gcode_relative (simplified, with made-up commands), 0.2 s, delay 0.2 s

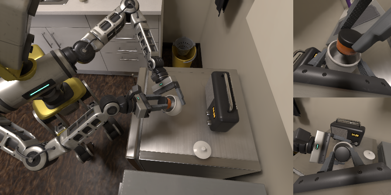R 424 344 182, 34 85 -41, 94 -26 23, 48. L 453 390 126, 89 -28 -37, -46 -59 -67, 88. Camera 653 125 748, -43 28 -86, 63 77 -6

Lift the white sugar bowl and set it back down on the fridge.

T1 G91 G1 X2.3 Y3.8 Z-7.2 A0.0 B0.0 C0.0 S37.7
T2 G91 G1 X0.0 Y0.0 Z0.0 A0.0 B0.0 C0.0 S78.8
